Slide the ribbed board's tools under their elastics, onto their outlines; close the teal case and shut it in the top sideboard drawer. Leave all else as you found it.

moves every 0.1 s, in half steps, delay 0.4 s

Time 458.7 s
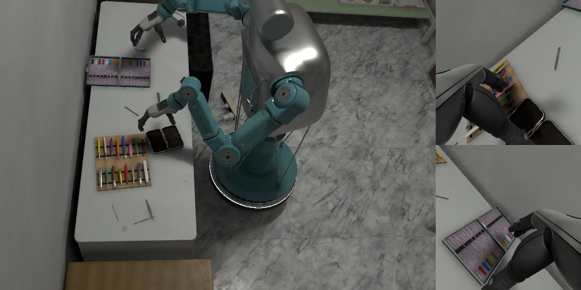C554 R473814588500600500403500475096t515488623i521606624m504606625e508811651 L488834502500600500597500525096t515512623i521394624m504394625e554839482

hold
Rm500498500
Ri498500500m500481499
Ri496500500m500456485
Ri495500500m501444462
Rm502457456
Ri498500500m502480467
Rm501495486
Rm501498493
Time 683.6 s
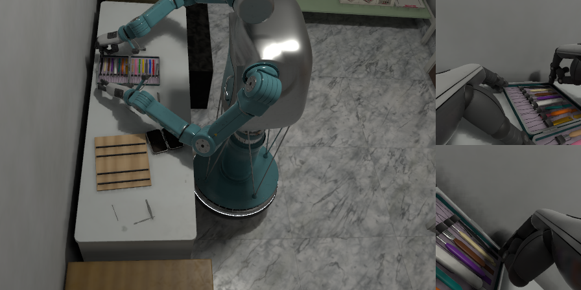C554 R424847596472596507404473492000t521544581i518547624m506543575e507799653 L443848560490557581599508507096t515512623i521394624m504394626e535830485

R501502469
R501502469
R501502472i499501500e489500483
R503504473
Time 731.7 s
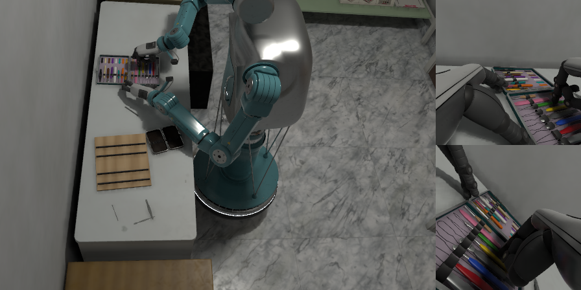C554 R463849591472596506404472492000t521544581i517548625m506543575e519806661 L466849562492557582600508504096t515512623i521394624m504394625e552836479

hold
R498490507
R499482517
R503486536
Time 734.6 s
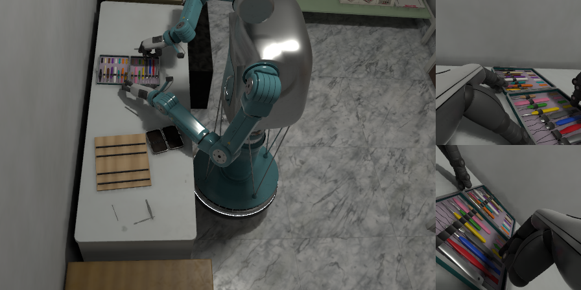C554 R469847597472596506404473492000t521544581i517548625m506543575e524802668 L466849562492557582600508504096t515512623i521394624m504394625e552836479

R505500473
R504500475
R502500476
R502500485
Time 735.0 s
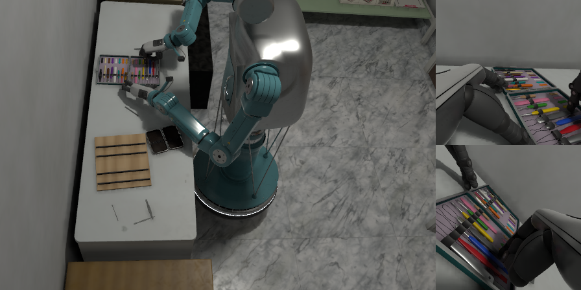C554 R470849594472596506404472492000t521544581i517548625m506543575e524804666 L466849562492557582600508504096t515512623i521394624m504394625e552836479

hold
hold
hold
R500490506
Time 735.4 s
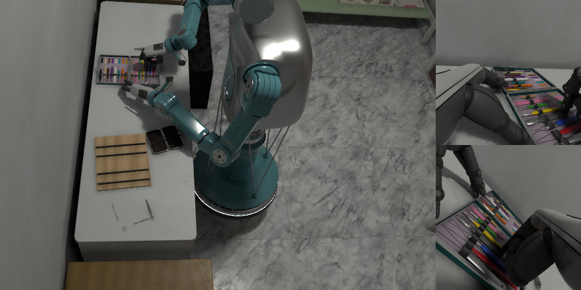C554 R470849589472596506404473492000t521544581i517548625m506543575e522808661 L466849562492557582600508504096t515512623i521394624m504394625e552836479

R502482520
R510486553e525464548
R521498576e544450568
R517510555
R508518515
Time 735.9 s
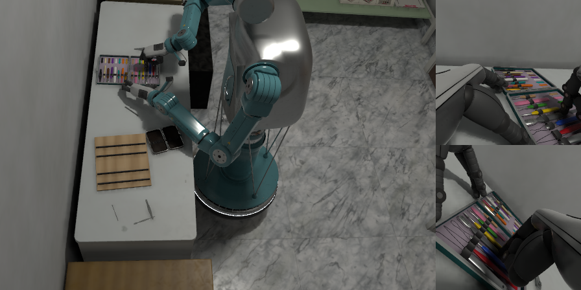C554 R471848590472596506404473492000t521544581i517548625m506543575e522808661 L466849562492557582600508504096t515512623i521394624m504394625e552836479

R501512483 Lm501500500
R500504470
R500500470
R501500472
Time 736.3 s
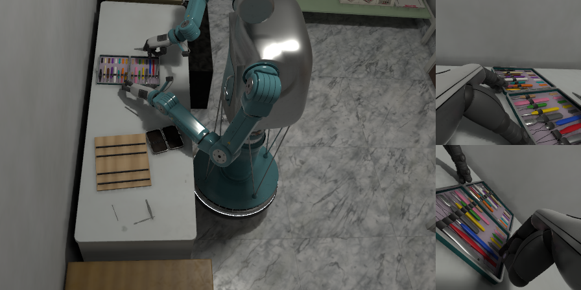C554 R474848601472596506404472492000t521544581i517548625m506543575e528800672 L466849562492557582600508504096t515512623i521394624m503393625e552836479

R501500475
R501500477
R501500486
hold
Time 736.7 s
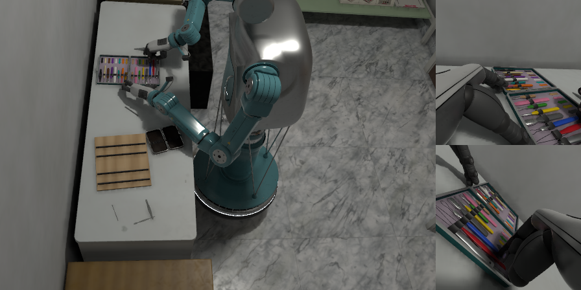C554 R474849597472596506404473492000t521544581i517548625m506543575e526804668 L466849562492557582600508504096t515512623i521394624m504393625e552836479

hold
hold
R500490508
R501482518
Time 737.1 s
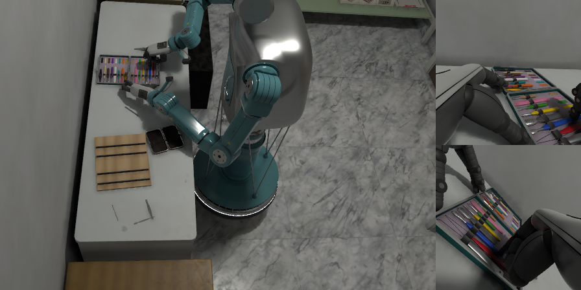C554 R474849592472596506404473492000t521544581i517548625m506543575e524807664 L466849562492557582600508504096t515512623i521394624m504393625e552836479

R510486540
R520496555
R518510538
R507518507
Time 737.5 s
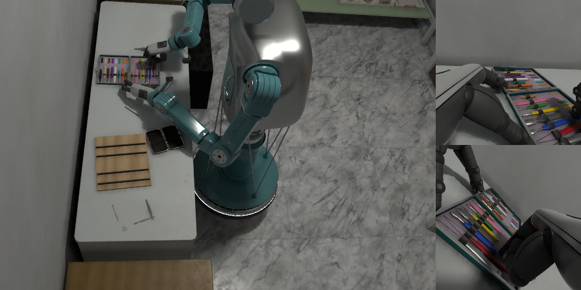C554 R474848593472596507404472492000t521544581i517548625m506543575e524807664 L466849562492557582600508504096t515512623i521394624m504393625e552836479

R501516480e488514484
R502506466
R503500465
R504500466
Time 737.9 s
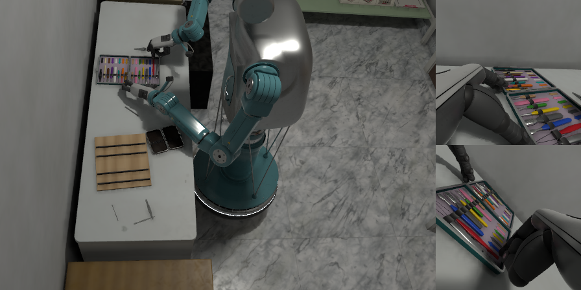C554 R477847601472596506404472492000t521544581i517548625m506543575e530801672 L466849562492557582600508504096t515512623i521394624m504393625e552836479

R503500468
R503500470
R502502482
R500502494
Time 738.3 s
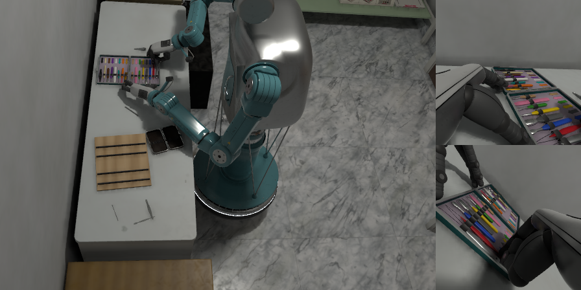C554 R477849595472596506404472492000t521544581i517548625m506543575e527805667 L466849562492557582600508504096t515512623i521394624m504393625e552836479

hold
hold
R498490507
R498478513499500499500
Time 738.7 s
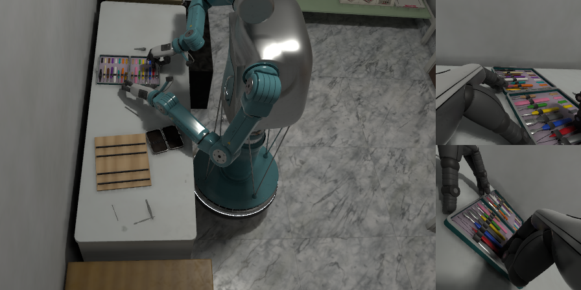C554 R478849590472596506404472492000t521544581i517548625m506543575e525810662 L466849562492557582600508504096t515512623i521394624m504393625e552836479

R496482517493500490500
R495492515487500477500
R494498517484500471500
R494500517484500471500e502460528
R494500517483500472500e503460527
